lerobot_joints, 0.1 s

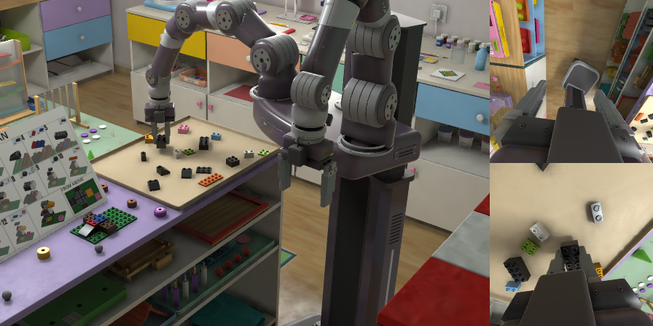R joints 72 59 29 63 0 29 -133, 200 -625 806, 0 1 -100, 87 -50 0, 30. L joints 21 4 9 134 0 34 -3, 301 279 1076, 0 0 -100, 30 -95 0, 94. Torso joints 773. Base. Camera 1082 1265 1777, -48 -75 -45, -85 53 1
{"right_j1.pos": 72.3, "right_j2.pos": 59.0, "right_j3.pos": 28.6, "right_j4.pos": 63.4, "right_j5.pos": 0.1, "right_j6.pos": 29.3, "right_j7.pos": -132.6, "right_grip.pos": 32, "left_j1.pos": 20.9, "left_j2.pos": 3.5, "left_j3.pos": 8.6, "left_j4.pos": 133.6, "left_j5.pos": -0.2, "left_j6.pos": 34.4, "left_j7.pos": -3.3, "left_grip.pos": 100, "t1.pos": 773.1, "forward.pos": 0.0, "left.pos": 0.0, "turn_left.pos": 0.0}

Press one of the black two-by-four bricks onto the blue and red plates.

{"right_j1.pos": 69.0, "right_j2.pos": 52.2, "right_j3.pos": 30.5, "right_j4.pos": 69.0, "right_j5.pos": 0.2, "right_j6.pos": 28.6, "right_j7.pos": -127.4, "right_grip.pos": 20, "left_j1.pos": 21.0, "left_j2.pos": 3.6, "left_j3.pos": 8.6, "left_j4.pos": 133.5, "left_j5.pos": -0.1, "left_j6.pos": 34.4, "left_j7.pos": -3.4, "left_grip.pos": 100, "t1.pos": 773.1, "forward.pos": 0.0, "left.pos": 0.0, "turn_left.pos": 0.0}
